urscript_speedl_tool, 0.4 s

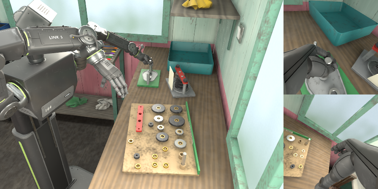R -100 466 700, 0 100 0, 89 0 -46, 81, tips 13 -10 103, 18 89 104, 3 90 105, -11 90 102, -24 88 86. L 71 780 1473, 58 67 -46, -39 -27 -88, 0, tips 15 -43 102, 22 -41 102, 5 -38 52, -9 -36 47, -18 -35 43. Base. Camera 883, 0 57 82, 100 0 0

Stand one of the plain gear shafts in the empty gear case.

speedl(in_tool([0.000, 0.000, 0.000, 0.00, 0.00, 0.00]), a=5) # right
rq_move(0) # right
set_thumb([0.000, 0.000, 0.000]) # right
set_index([0.000, 0.000, 0.000]) # right
set_middle([0.000, 0.000, 0.000]) # right
set_ring([0.000, 0.000, 0.000]) # right
set_little([0.000, 0.000, 0.000]) # right
speedl(in_tool([-0.006, -0.002, -0.002, 0.00, 0.00, 0.00]), a=5) # left
rq_move(255) # left
set_thumb([0.000, 0.000, 0.000]) # left
set_index([0.000, 0.000, 0.000]) # left
set_middle([0.000, 0.000, 0.000]) # left
set_ring([0.000, 0.000, 0.000]) # left
set_little([0.000, 0.000, 0.000]) # left
set_base([0.000, 0.000, 0.000])
